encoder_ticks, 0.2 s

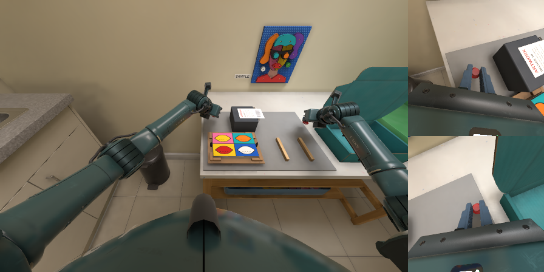R joints 36 45 -19 73 -144 57 16, 637 -489 71, 69 -17 -70, -22 -98 2, 17. L joints 60 -2 -52 51 -145 51 10, 689 -53 71, 60 -37 -70, -52 -85 0, 17. Torso joints 371. Base. Head 0 46. Camera 110 0 501, 70 0 -72, 0 -100 0
2452,2559,1835,2881,407,2695,2226,17,2725,2031,1456,2634,400,2633,2164,17,371,0,0,2048,2047,2569

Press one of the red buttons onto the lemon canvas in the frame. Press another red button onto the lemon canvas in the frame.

2405,2602,1844,2971,500,2701,2159,0,2684,2109,1454,2805,432,2697,2152,0,371,0,0,2048,2047,2568
